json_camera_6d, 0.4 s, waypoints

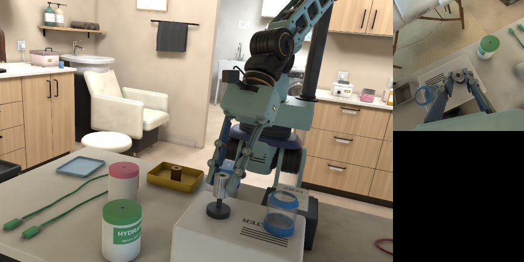R 50 85 595, -36 91 -18, -84 -23 50, 29. Base. Camera 1275, 9 -95 -28
{"arm": {"position": [0.050, 0.085, 0.595], "rotation": [-0.412, -0.332, -0.848, -0.836, -0.232, 0.497], "gripper": 0.029}, "base": [0.000, 0.000, 0.000]}

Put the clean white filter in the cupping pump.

{"arm": {"position": [0.048, 0.110, 0.603], "rotation": [-0.412, -0.333, -0.848, -0.837, -0.230, 0.497], "gripper": 0.001}, "base": [0.000, 0.000, 0.000]}
